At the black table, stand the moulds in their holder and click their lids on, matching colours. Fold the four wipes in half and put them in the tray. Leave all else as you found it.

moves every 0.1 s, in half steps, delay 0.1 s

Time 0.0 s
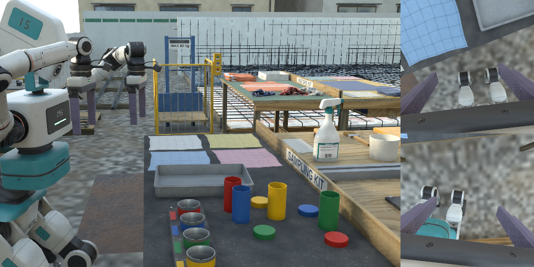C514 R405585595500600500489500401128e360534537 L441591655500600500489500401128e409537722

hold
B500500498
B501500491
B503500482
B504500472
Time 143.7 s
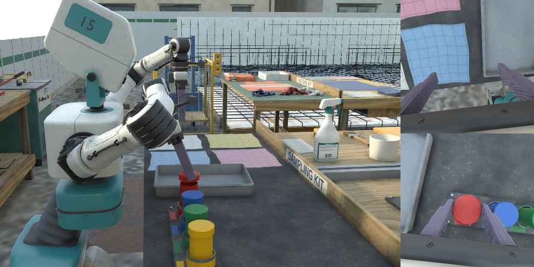C514 R495608545535593504512500401060e476552468 L482587654500600500512500401128e431552699

R502506502498498498500
R500506500
R500506500500500500500
R500506500
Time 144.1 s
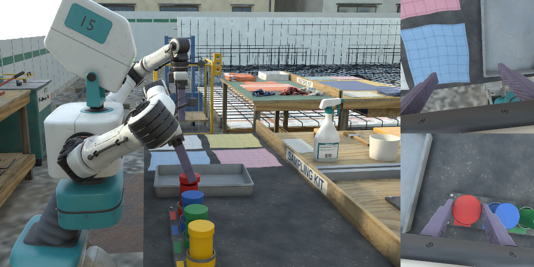C514 R495610545536593504513499401060e476552468 L482587654500600500512500401128e431552699

R500506500
R500506500
R500506500
R500506500
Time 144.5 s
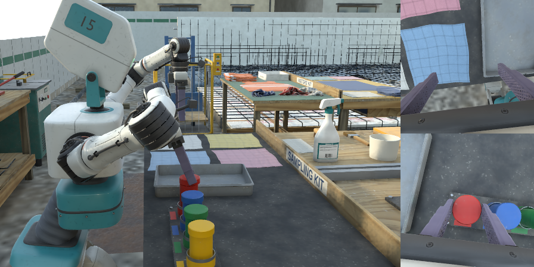C514 R495611546536593504512500401060e477553468 L482587654500600500512500401128e431552699

R500506500
R500506500
R502508500
R500510500
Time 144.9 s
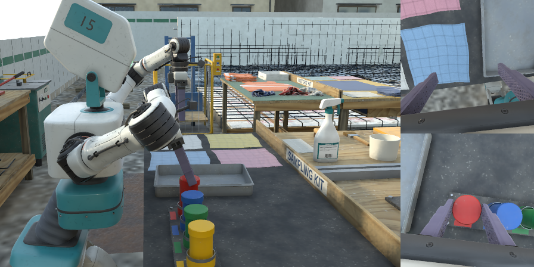C514 R495612546536593504512500401060e477553468 L482587654500600500512500401128e431552699

R500510500e500498498
R500512498e498496498
R500512498
R500498500
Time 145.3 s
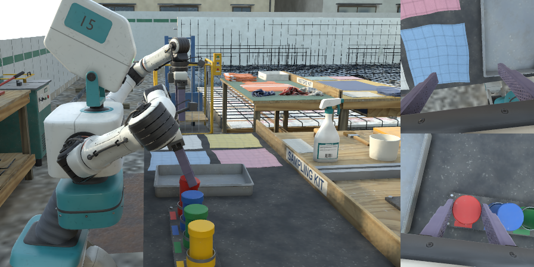C514 R495613546536593505512500401060e476553467 L482587654500600500512500401128e431552699

R500496500
hold
hold
hold
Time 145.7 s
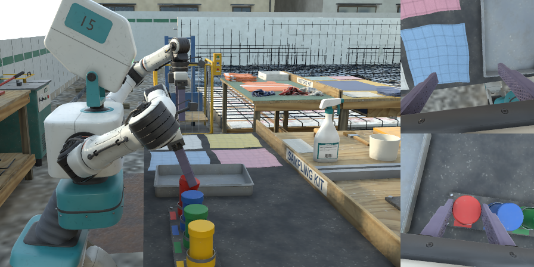C514 R495613546536593504512500401059e477552468 L482587654500600500512500401128e431552699

hold
R500498498
R500496498501500496500
R500496500500500492500
R500496500500500492500
R498496500500500492500
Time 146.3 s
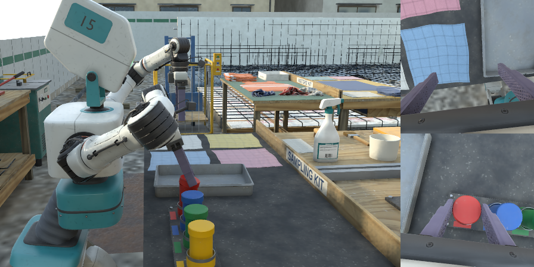C514 R495612545539592504512499401059e476552468 L482587654500600500512500401128e431552699

R500496500502500491500
R500496500502500491500
R498498500501500494500
R498498500501500494500
